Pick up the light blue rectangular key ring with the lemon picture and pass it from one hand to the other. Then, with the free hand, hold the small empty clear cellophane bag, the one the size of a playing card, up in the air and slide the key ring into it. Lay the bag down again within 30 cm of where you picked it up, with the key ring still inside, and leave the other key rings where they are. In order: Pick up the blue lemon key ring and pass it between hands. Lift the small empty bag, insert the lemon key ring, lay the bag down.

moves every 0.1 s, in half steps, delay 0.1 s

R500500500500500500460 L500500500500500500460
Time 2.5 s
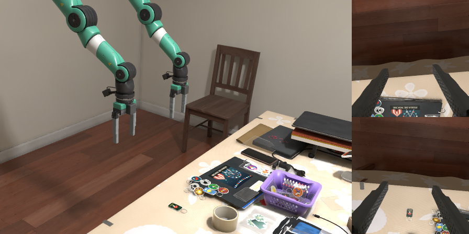C522 R463657575500600500557500582080e423552592 L514662657500600500557500582080e477555674

R508498482496500496460 L522494492500502490460
R521494452488502488460 L556486479502506476460
R535488414478502478463 L595470459501512456500
R544480381470502472500 L623452436501516442460
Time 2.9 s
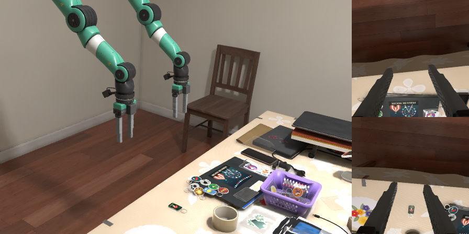C522 R466656569505600495557501582034e422553591 L521660654511599500559493581050e476555673

R546472363464502469500 L631436418497520436470
R548462355462502467500 L629422402493522434500
R544452353460502467500 L616412390487524436500
R538446355458500467500 L598404383485526440500
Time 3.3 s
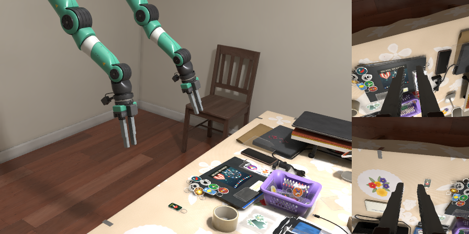C522 R474650547523594475559507580025e419554586 L542649640545589494562473574020e473555668

R532436356458500469500 L582398375481526444500
R526430360456498471500 L566392371481528446500
R518422364456498471500 L548388367479530448500
R512416368454496473500 L532386364477532452500
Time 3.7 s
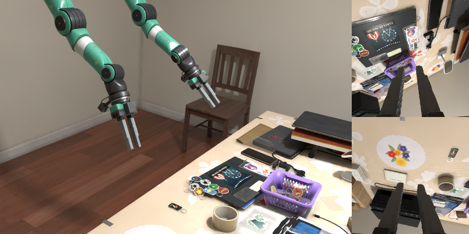C522 R478639523538580454560516578025e415554582 L554631619568570477563461568020e471555664

R504408372454496473500 L514384364475534456500
R500400376452494475500 L500384362475534458500
R494392384452494475500 L484384364477536460500
R486388390450492477500 L470386364477538462500
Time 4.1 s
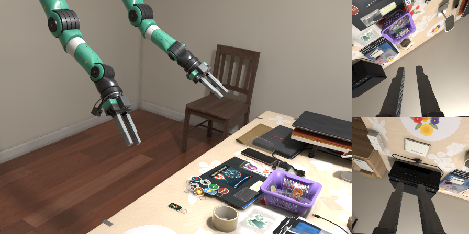C522 R479624502550559437561527574025e410555578 L555612596576548455565454561020e468555660

R481382398448490479500 L456386369478540466500
R473376404446490481500 L442388371478542468500
R467372416446488483500 L430394377478542470500
R461372429446488485500 L422400385480542472500
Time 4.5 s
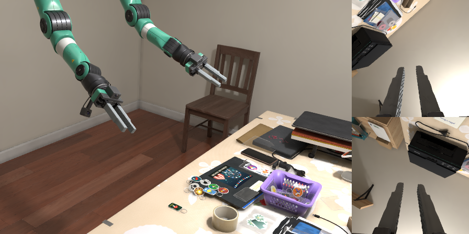C522 R475604486560532426561542567025e404556574 L547594574570527434569449551020e465555657

R457376443446486489500 L417410395482540476500
R455380457448484493500 L413420407486538478500
R454386469448484495500 L409426415488538480500
R446386481444480497500 L397428417490540480500
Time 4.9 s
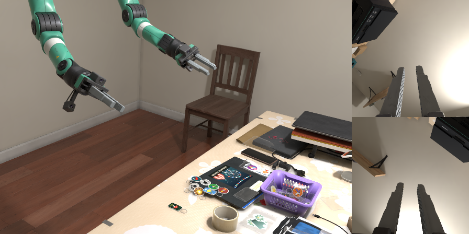C522 R468584478567506426558558558025e398558572 L533580558556512418572443541020e462555655

R440384493438478501500 L383426416490544480500
R432388507434474507500 L365430418492548480500
R428400523434472513500 L355434422494550480500
R425422541436468519500 L347442430496552480500
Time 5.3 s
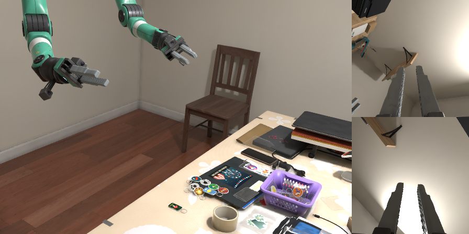C522 R458566478577484438549577541025e389560571 L512568544534502406573437525020e458555653

R423444553440466525500 L341448438500552480500
R419472567444464531500 L335458446502552480500
R413496575451464537500 L329466456506552480500
R405522581457464543500 L326478466510552480500
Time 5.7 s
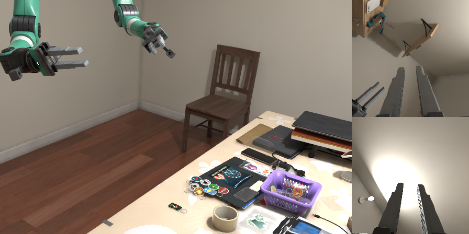C522 R445559487590481461529594520025e380561571 L485561534505501400570429503020e454555650

R399542585463464549500 L324488476514552480500
R395558585473466550500 L324500488518550478500
R393568583481468552500 L322512498524550476500
R391572580489472550500 L324526510530548472500
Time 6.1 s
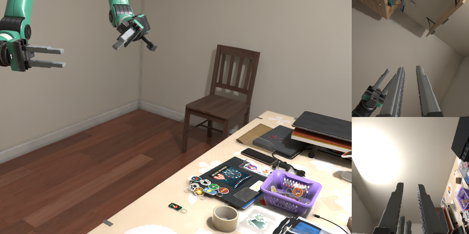C522 R428567501598502480499600505025e370563573 L456560531478511403558421478020e449556648

R391574578495474548500 L330538522538544467500
R403564567501480542500 L358542530538536469500
R421552555502484532500 L392538531534526472500
R450532535502490520500 L436528523524514482500
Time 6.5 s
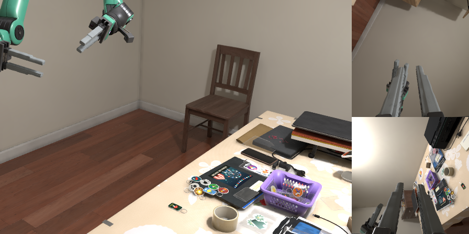C522 R411578513596527492474596502025e365564576 L431566535462535415536421451020e442556646

R474516518502494510500
hold
hold
hold
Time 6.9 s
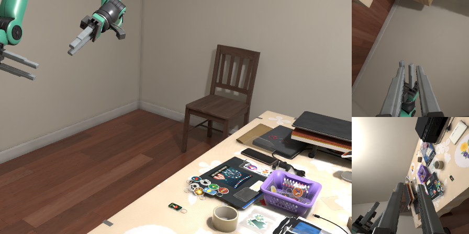C522 R408580515595531494469595502025e363564576 L427568537461541418532422446020e440556646

L500500500 B500500501
B501499507
B502497517
B504496528
B505494539
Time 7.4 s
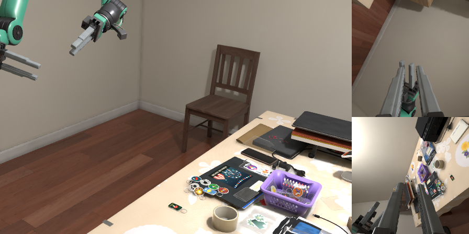C522 R412580515595531497469595501025e367564573 L430568537463541417533422447020e441556646

R502500500 B507493548
B508492557
B509491565
B510490572
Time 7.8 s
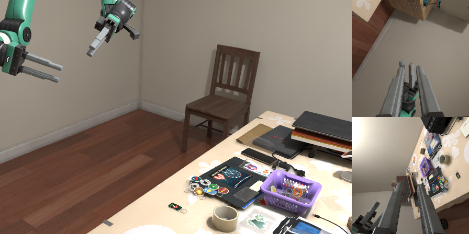C522 R432580513595531510469595497025e380564564 L447568538475541412540422452020e442556648

B511489577
B512488582
B512488585
B513488588
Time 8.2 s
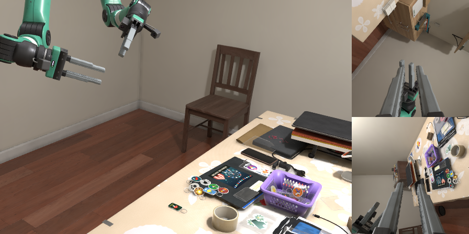C522 R463580517590531531471595490025e402564555 L472568544495541409550422462020e444556651

B513488588
B513488587
B512488584
B511489581
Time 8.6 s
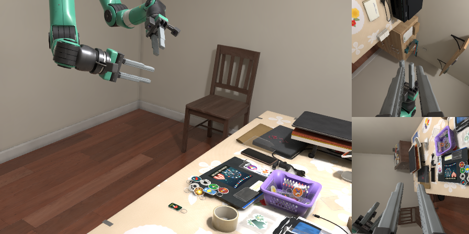C522 R496580529580531552474595484025e427564552 L498568558517541410557422475020e445556654

B511489577
B510490571
B509491563
B508492555
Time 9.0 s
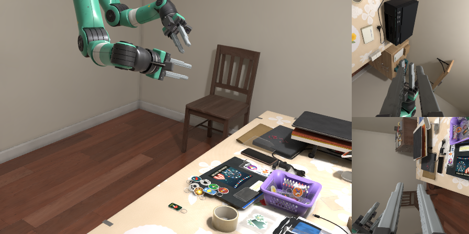C522 R521580545567531567478595479025e449564553 L518568574535541416561422488020e445556657

B506493546
B505495536
B503497526
B502499516
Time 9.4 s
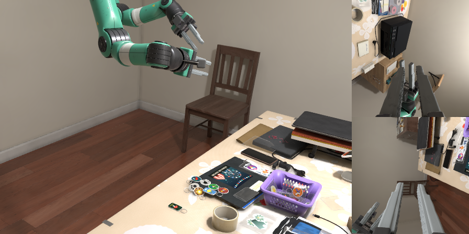C522 R534580557559531575481595476025e460564556 L527568585545541421562422495020e445556659

hold
hold
hold
hold
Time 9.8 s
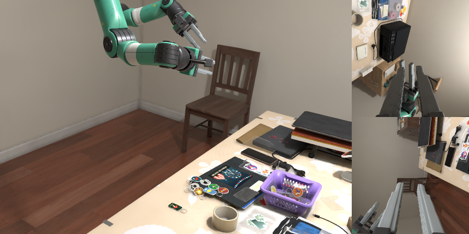C522 R536580559557531576481595476025e461564556 L528568587547541422562422496020e445556659

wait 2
R500504500 L500504500
R500512500e500512500 L500512500e500512500
R500520500e500522500 L500522500e500522500
R500530500e500532500 L500530500e500532500
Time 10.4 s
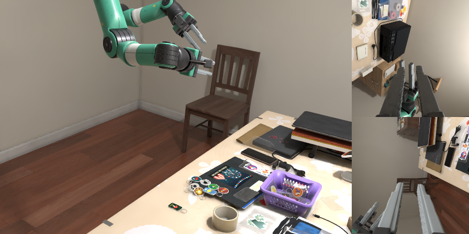C522 R536582559557531576481595476025e461565556 L528569587547541422562422496020e445557659

R500536500e500538500 L500536500e500538500
R500544500e500544500 L500544500e500544500
R500552500e500550500 L500552500e500550500
R500560500e500554500 L500560500e498554500
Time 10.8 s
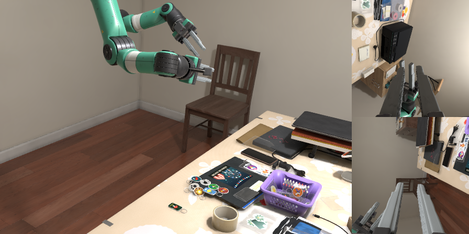C522 R536588559557531576481595476025e461572556 L528576587547541422562422496020e445564659

R500564500e500554500 L500564500e498556500
R500564500e500554500 L500564500e498556500
R500558500e500554500 L500558500e500554500
R500554500e500554500 L500552500e500554500
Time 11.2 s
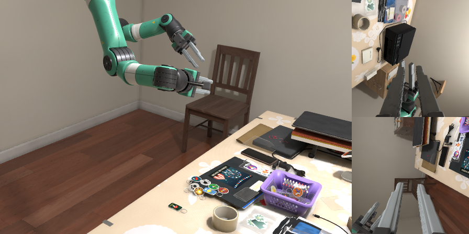C522 R536599559557531576481595476025e461581556 L528587587547541422563422496020e445573659

R500554500e500554500 L500554500e500554500
R500552500e500554500 L500552500e500554500
R500554500e500554500 L500554500e500554500
R500554500e500554500 L500554500e500554500
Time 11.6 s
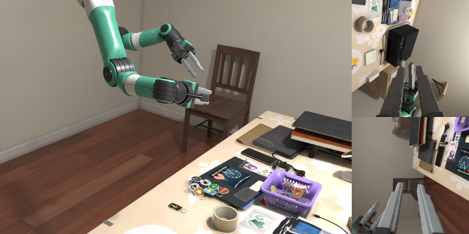C522 R536608559557531576481595476025e461590556 L528595587547541422562422496020e445582659

R500552500e500554500 L500554500e500554500
R500554500e500554500 L500556500e500554500
R500554500e500554500 L500554500e500554500
R500554500e500554500 L500552500e500554500
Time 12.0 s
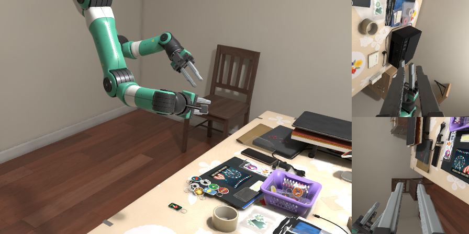C522 R536617559557531576481595476025e461599556 L528605587547541422562422496020e445591659

R500552500e500554500 L500550500e500554500
R500554500e500554500 L500554500e500554500
R500554500e500554500 L500554500e500554500
R500554500e500554500 L500556500e500554500
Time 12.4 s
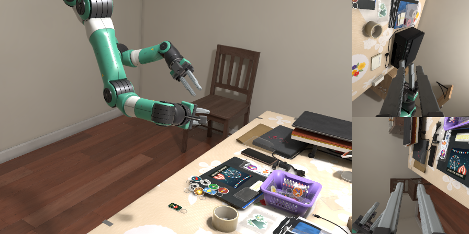C522 R536626559557531576481595476025e461608556 L528613587547541422562422496020e445600659

R500552500e500554500 L500554500e500554500
R500552500e500554500 L500552500e500554500
R500552500e500554500 L500552500e500554500
R500556500e500554500 L500554500e500554500
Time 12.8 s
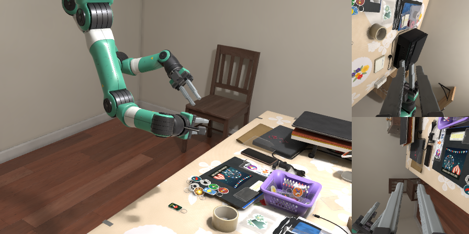C522 R536635559557531576481595476025e461617556 L528622587547541422562422496020e445609659

R500554500e500554500 L500554500e500554500
R500554500e500554500 L500554500e500554500
R500554500e500554500 L500554500e500554500
R500554500e500554500 L500554500e500554500
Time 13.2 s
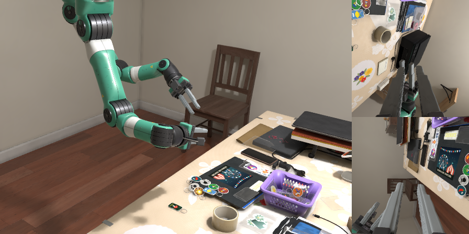C522 R536643559557531576481595476025e461626556 L528631587547541422562422496020e445618659

R500554500e500554500 L500554500e500554500
R500552500e500554500 L500552500e500554500
R500552500e500554500 L500552500e500554500
R500552500e500554500 L500552500e500554500
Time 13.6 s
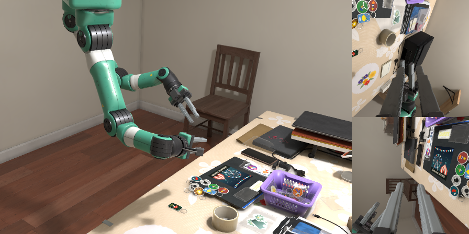C522 R536652559557531576481595476025e461635556 L528640587547541422562422496020e445627659

R500556500e500554500 L500556500e500554500
R500554500e500554500 L500556500e500554500
R500556500e500554500 L500556500e500554500
R500554500e500554500 L500554500e500554500
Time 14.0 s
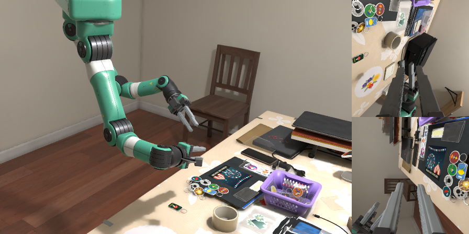C522 R536661559557531576481595476025e461644556 L528649587547541422562422496020e445636659

R500554500e500554500 L500554500e500554500
R500554500e500554500 L500552500e500554500
R500552500e500554500 L500552500e500554500
R500552500e500554500 L500552500e500554500
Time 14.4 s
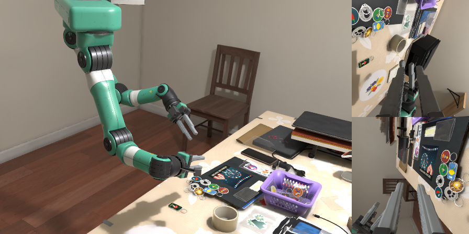C522 R536670559557531576481595476025e461653556 L528658587547541422562422496020e445645659

R500548500e500554500 L500550500e502554500
R500544500e500554500 L500544500e502552500
R500536500e500546500 L500534500e502544500
R500526500e500534500 L500526500e502532500
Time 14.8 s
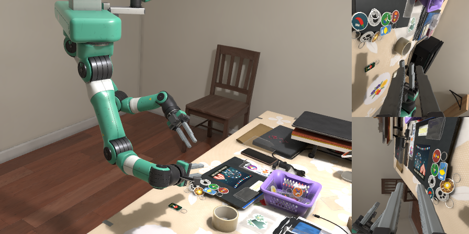C522 R536678559557531576481595476025e461661556 L528666587547541422562422496020e445653659

R500516500e500520500 L500516500e500520500
hold
L500504500
hold
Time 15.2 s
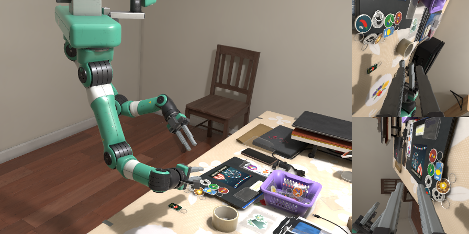C522 R536680559557531576481595476025e461664556 L528667587547541422562422496020e445656659

hold
R500504500 L500504500
R500514500e500512500 L500514500e500512500
R500530500e500528500 L500528500e500528500
R500542500e500542500 L500542500e500542500
R500544500e500544500 L500544500e500544500
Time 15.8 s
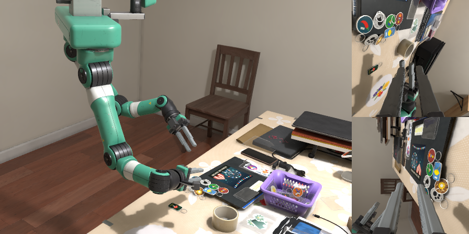C522 R536683559557531576481595476025e461667556 L528670587547541422563422496020e445659659

R500532500e500534500 L500532500e500534500
hold
hold
hold
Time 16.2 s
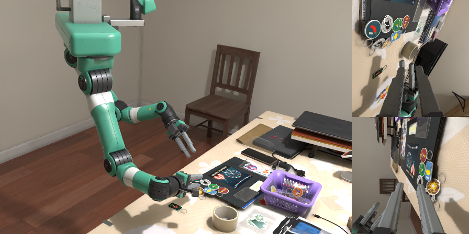C522 R536687559557531576481595476025e461672556 L528675587547541422562422496020e445663659

R502502500
R506514504
R512528508500498500500
R520546516
R526556520500496500500
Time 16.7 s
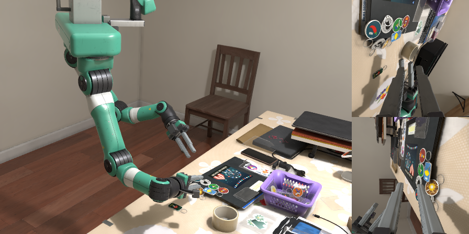C522 R537690560557531576481595476025e462671556 L528675587547541422562422496020e445663659

R528556522
R528552524
R524540524
R520528522498500500500
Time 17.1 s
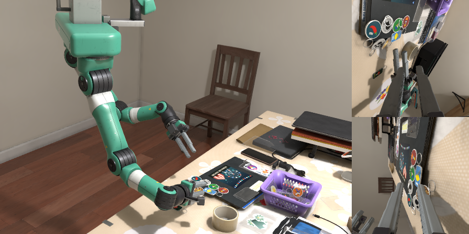C522 R542699564556530577482595476025e465670556 L528675587547541422562422496020e445663659

R518516522
R516510520
R514508520
R510508516
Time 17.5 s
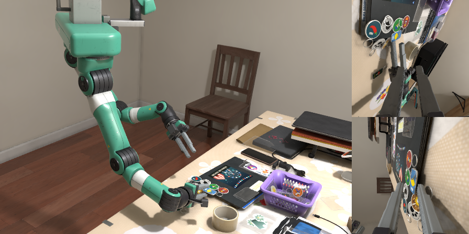C522 R545702567556531577482595475025e466670558 L528675587547541422562422496020e445663659

hold
hold
hold
hold
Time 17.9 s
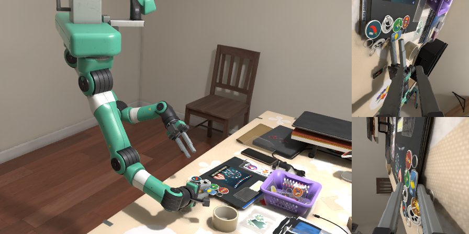C522 R546703569556531577482595475025e467670558 L528675587547541422562422496020e445663659

R500500500500500500475
hold
hold
hold
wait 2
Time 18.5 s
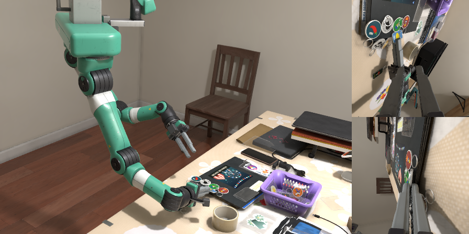C522 R546703569556531577482595475002e467670558 L528675587547541422562422496020e445663659

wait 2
R500486498
R498470498
R496450496502502504500
R492438498504506510500
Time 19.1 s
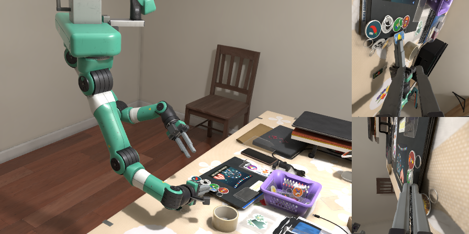C522 R545699569556531577481595475002e466671559 L528675587547541422562422496020e445663659

R486442504508514520500
R482450510512522530500
R478460516515528538500
R478464518517530542500 L502500500
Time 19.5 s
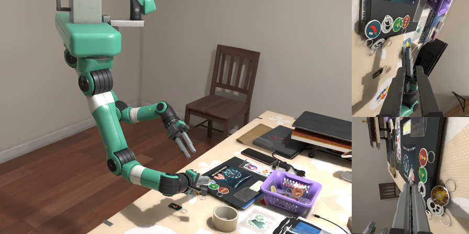C522 R543690570559536572465592482002e461674563 L528675587547541422563422496020e445663659

R478464516517530542500 L510506492502498500500
R478466516515530540500 L520514482502496500500
R480470512512526534500 L530522470504494500500
R484478510510520528500 L537526463504494500500
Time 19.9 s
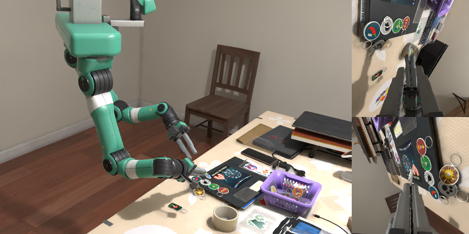C522 R539684572562544565443582497002e457676567 L531677585548542423563422497020e447661657

R490486506508512518500 L537528463506494500500
L534524468504494500500
L524518472
L516514478
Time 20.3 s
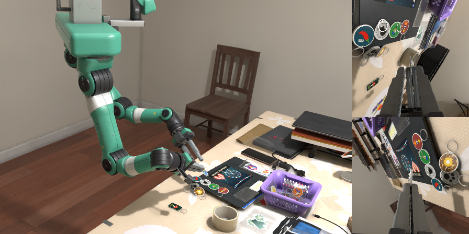C522 R538682573562547563437578503002e457677568 L536681579550544425563422497020e451655653

L512510484
L510508488
L506504492
hold
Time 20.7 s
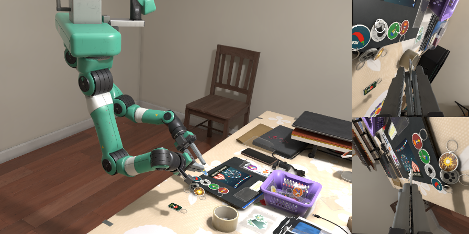C522 R538683573562547563437578503002e457677568 L538683577550544425563422497020e453652651

hold
hold
L500500500500500500480
hold
hold
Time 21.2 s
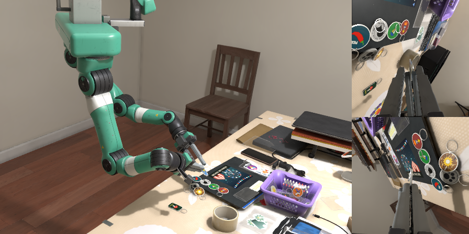C522 R538683573562547563437578503002e457677568 L538683576550544426563422497008e453652651

hold
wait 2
R500500500500500500517
hold
hold
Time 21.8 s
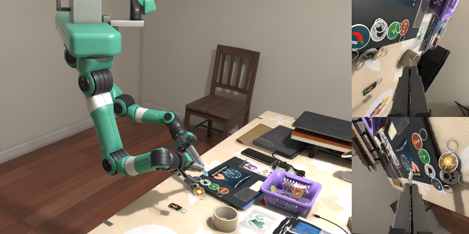C522 R538683573561547563437578503007e457677568 L538683576550544426563422497002e453652651

hold
R496496494
R486488484
R486484474490494492500
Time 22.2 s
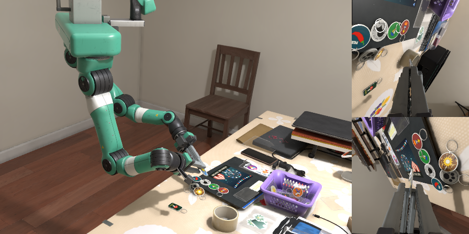C522 R538682573561547563437578503019e457677567 L538683577550544426563422497002e453652651

R500488468476484480500
R526496470460470467500 L500496504504502496500
R550508475445460457500 L500490514508506490500
R566516481437454449500 L500484526516512482500
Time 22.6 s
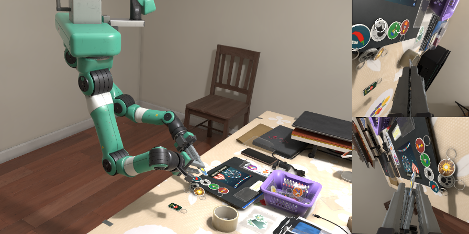C522 R538681568561549563447584486019e461674563 L538682577550544426562422496002e453652651

R574520485433452447500 L499480536520516474500
R576522487433452445500 L499476542524520470500
R576520485433452445500 L499474542526520468500
R574522487433448447500 L499472542526520468500
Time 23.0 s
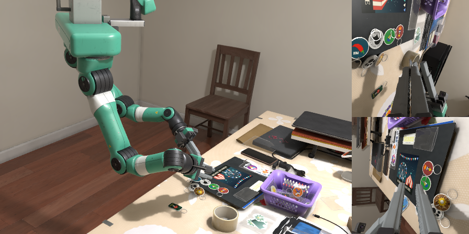C522 R550684565559554560483581445019e469670560 L538679583550545426549415482002e452655654

R572520485433444451500 L497472542528520468500
R570522487433442453500 L499472544526520468500
R570520485433442455500 L499472544526522468500
R568522485433440455500 L499474544526520468500
